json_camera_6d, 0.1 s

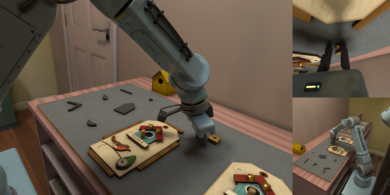R 154 109 529, 27 86 42, -10 -41 91, 24. Base. Camera 332, 7 -91 -40
{"arm": {"position": [0.154, 0.109, 0.529], "rotation": [-0.958, 0.286, 0.023, -0.102, -0.413, 0.905], "gripper": 0.024}, "base": [0.000, 0.000, 0.000]}

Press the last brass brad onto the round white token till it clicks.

{"arm": {"position": [0.154, 0.109, 0.529], "rotation": [-0.958, 0.286, 0.023, -0.101, -0.413, 0.905], "gripper": 0.024}, "base": [0.000, 0.000, 0.000]}
